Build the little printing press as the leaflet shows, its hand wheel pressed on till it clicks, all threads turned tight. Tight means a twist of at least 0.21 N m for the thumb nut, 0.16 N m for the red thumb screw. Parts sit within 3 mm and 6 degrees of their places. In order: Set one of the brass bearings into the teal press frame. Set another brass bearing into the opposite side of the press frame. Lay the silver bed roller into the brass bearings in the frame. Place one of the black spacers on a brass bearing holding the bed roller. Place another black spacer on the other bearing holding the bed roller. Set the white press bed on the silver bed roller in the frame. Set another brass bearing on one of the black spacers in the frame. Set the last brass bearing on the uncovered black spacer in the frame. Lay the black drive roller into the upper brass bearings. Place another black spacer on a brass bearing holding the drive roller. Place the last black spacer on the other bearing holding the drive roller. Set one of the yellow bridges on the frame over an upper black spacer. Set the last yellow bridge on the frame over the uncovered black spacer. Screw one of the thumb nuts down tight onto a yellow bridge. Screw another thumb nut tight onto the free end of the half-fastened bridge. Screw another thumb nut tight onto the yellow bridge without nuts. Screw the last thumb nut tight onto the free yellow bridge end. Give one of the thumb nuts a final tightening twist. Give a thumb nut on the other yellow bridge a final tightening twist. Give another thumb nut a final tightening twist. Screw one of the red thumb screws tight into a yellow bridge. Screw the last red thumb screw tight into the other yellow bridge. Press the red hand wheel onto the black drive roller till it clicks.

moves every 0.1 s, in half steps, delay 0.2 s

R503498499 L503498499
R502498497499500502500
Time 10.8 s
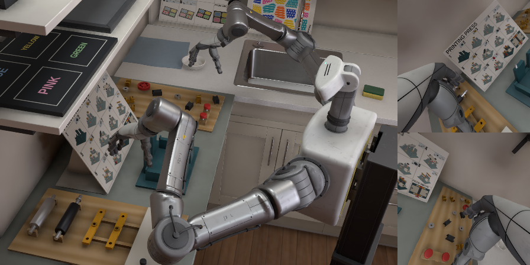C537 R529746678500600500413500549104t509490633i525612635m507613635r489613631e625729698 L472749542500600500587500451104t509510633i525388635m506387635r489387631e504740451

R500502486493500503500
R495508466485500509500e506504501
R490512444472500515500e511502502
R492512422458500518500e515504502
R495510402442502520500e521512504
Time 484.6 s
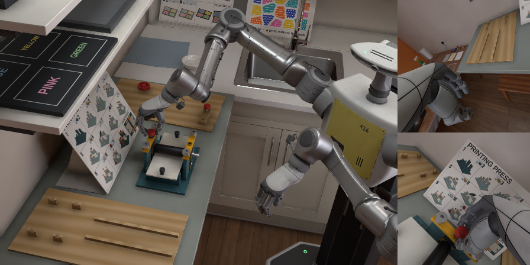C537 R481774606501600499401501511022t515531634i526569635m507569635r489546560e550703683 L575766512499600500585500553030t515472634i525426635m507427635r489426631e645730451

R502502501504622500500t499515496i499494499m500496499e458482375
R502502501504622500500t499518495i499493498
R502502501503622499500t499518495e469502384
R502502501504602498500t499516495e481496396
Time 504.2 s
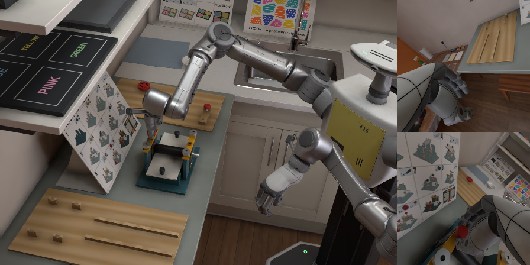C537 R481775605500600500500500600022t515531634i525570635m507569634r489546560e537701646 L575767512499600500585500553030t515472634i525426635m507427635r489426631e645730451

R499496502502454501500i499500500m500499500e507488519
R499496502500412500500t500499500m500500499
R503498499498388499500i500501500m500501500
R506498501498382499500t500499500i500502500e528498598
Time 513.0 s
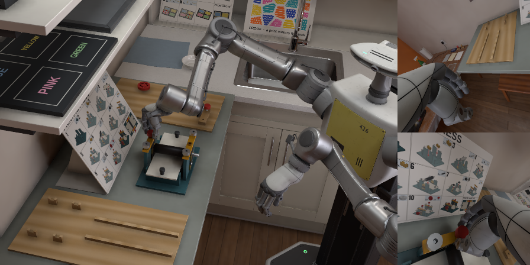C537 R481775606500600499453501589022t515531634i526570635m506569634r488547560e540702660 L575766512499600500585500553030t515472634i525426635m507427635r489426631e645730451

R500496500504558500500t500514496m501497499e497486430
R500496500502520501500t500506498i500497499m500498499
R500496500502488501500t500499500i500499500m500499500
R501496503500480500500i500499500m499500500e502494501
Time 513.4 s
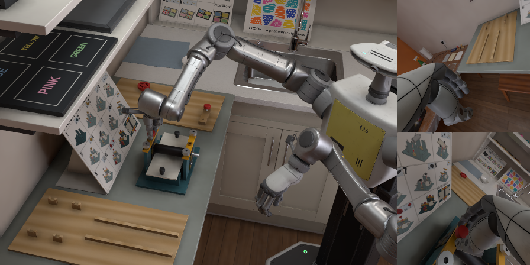C537 R481775605501600500507500600023t515532634i526571636m507570635r488547560e537700643 L575767512500600501585500553030t515472634i525426635m507427635r489426631e645730451

Rt500499500i500501500
Rm500501500
Rt500499500i500503500m500502500
Rt499496500i500504500m500505500
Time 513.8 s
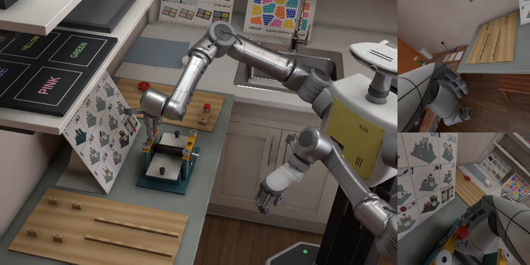C537 R481775605501600500498500600026t515529634i526571636m506570635r488547560e538698643 L575766512500600500585500553030t515472634i525426635m507427635r489426631e645730451

hold
Rt500498500i500502500m501502500r500499503
R503496502m501501500r501497507
Rr501497507
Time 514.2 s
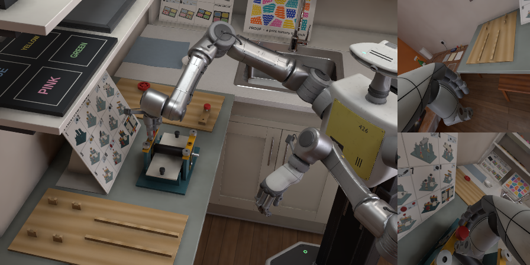C537 R481775605501600500498500600034t514525634i526575636m506575635r488547560e538698643 L575767512500600501585500553030t515472634i525426635m507427635r489426631e645730451

Rr500498506
Rr500500504
Rr500500503
R503498499499484502500
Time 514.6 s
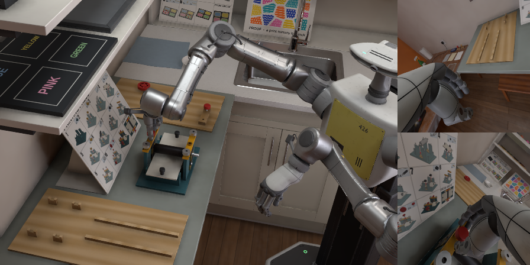C537 R481775606501600500498500600034t514526634i526576636m507576635r489543569e538698643 L575766512500600501585500553030t515472634i525426635m507427635r489426631e645730451

R503498499499442502500
R504496500500402500500
R506496501500386500500e525494589
R506498501497382501500
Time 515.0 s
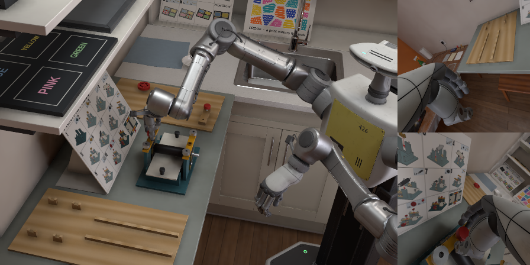C537 R480775605500600500470500595034t514526634i526576636m507576635r489543571e539698648 L575767512500600501585500553030t515472634i525426635m507427635r489426631e645730451

R504498500497382501500
R503498502497386501500e539518600
R503498502497400501500
R503496499497422501500t500502500i500497499m500499500
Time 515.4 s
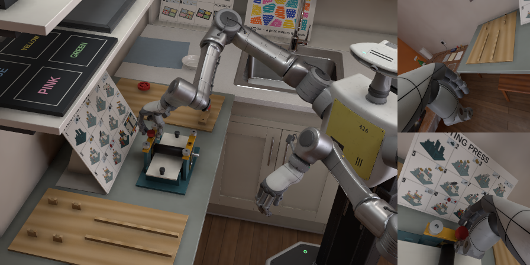C537 R481775605501600501408500539034t514526634i526576636m507576635r489543571e545698669 L575766512499600501585500553030t515472634i525426635m507427635r489426631e645730451

R502496501499458502500t501505501i500494500m500495501
R503498499499486502500t501508500m500492500
R503498499497498501500t501505500i500496500m500495500
Rt500500499i500495500m500495500
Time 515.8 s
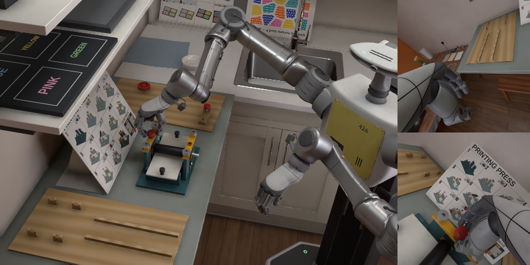C537 R481775606500600501400500494028t515528635i526572635m507573636r489543571e551701682 L575766512500600500585500553030t515472634i525426635m507427635r489426631e645730451

Rt501511497i499494498m500496498
Rt503526491i498488496m500490495r500500497
Rt505538484i497483493m499485492
R504496498500508500500t504538484i497483494r500500497
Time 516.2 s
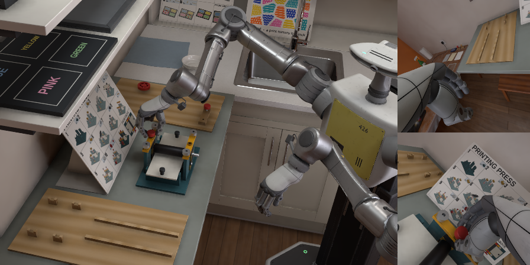C537 R481775606500600500400500493023t515530634i526569635m507568635r489543571e551701683 L575767512500600501585500553030t515472634i525426635m507427635r489426631e645730451

R503496499500528500500t504537484i497482493m499485493r500500497
R501496498500548500500t504536484r500500497
R501496498502558501500t504536485r500500497e473486445
R502496497502552501500t504534486i497483494m500487494r500501497
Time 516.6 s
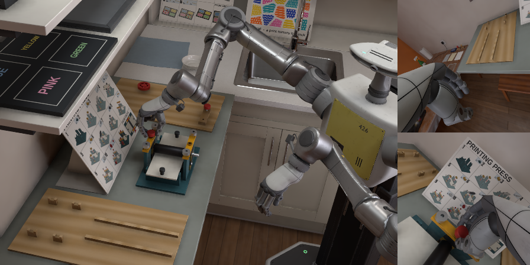C537 R481775606500600500400500507020t515532634i526569635m506567634r489544566e550701681 L575766512500600500585500553030t515472634i525426635m507427635r489426631e645730451

R501496498502530501500t503533487m500488495r500501497
R501496498t503532488i497485495r500501497
Rt503531488m500489495r500501498
R501496498500502500500t503530489r500501499
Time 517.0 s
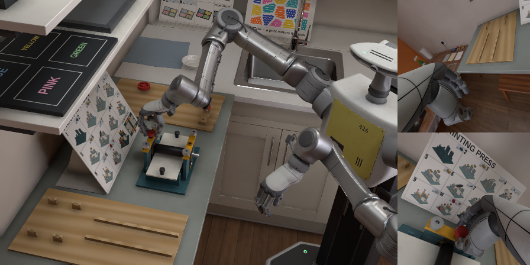C537 R481775606500600500406500535020t515531634i527568635m506567634r489545562e547699674 L575767512500600500585500553030t515472634i525426635m507427635r489426631e645730451

Rt503529489i496486495r500502499
Rt503529490m500490496
R501496498500508500500t503529490
R501496498500530500500t503529489i498486495
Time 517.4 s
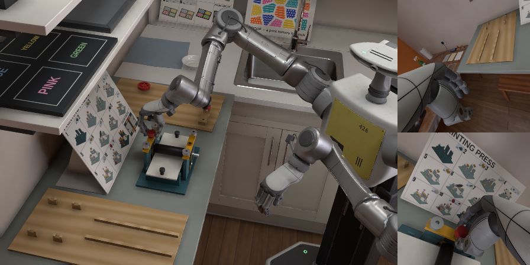C537 R481775606500600500407500536021t515531634i526569635m507567634r489546560e546699673 L575766512500600500585500553030t515472634i525426635m507427635r489426631e645730451

R500496496502550501500t503529489
R500496496502558501500t502529490e478488434
R500496496502552501500t503530489
R500496496502532501500t503530489m499489495
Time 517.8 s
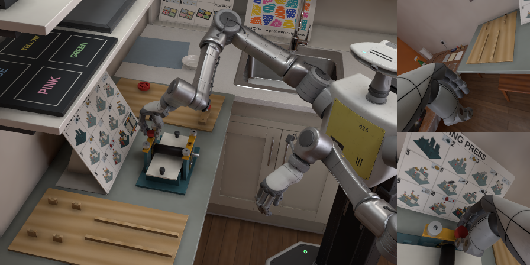C537 R481775606501600500418500557021t515531634i527568635m507568635r489547560e544698668 L575766512499600500585500553030t515472634i525426635m507427635r489426631e645730451

Rt503530489
R500496500499504502500t503530489m499487495
Rt503530489
Rt503530489
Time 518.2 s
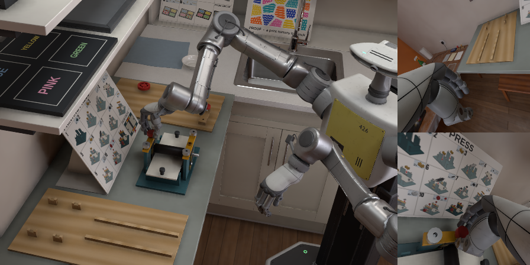C537 R481775605501600501430500571021t515531634i527568635m507569635r489547560e542697661 L575767512500600500585500553030t515472634i525426635m507427635r489426631e645730451

R501496498500506500500t503530489
R501496498500520500500t503530489
R500496500502534501500t503530489
R500496500502540501500t503530489
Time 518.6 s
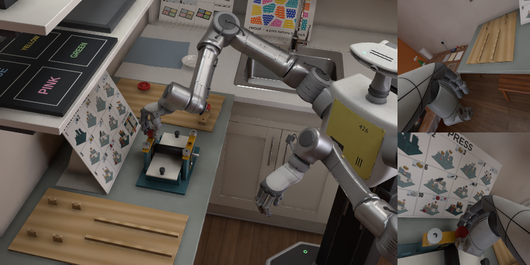C537 R481775605500600500432500574021t515531634i527568635m507569635r489547560e542697661 L575766512500600500585500553030t515472634i525426635m507427635r489426631e645730451

R501496498500536500500t503530489
R502498501500522500500t503529489i497488496
R503498502t502528489m499485493
Rt502528490
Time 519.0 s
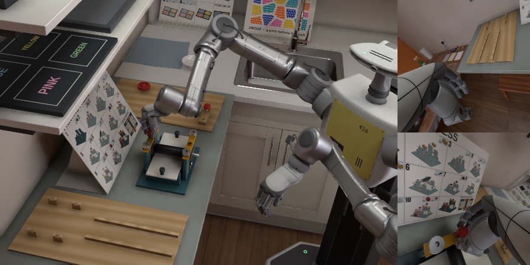C537 R480775605500600500451500587021t516532634i527567635m507570636r489547560e540697655 L575767512500600501585500553030t515472634i525426635m507427635r489426631e645730451

Rt502528490
Rt501519494i498493498m500490496
Rt500504499i499498500m500498500
Rt500499500i500501500m500501500
hold
Ri500501500m500501500
Rt500500499i500501500m500501500
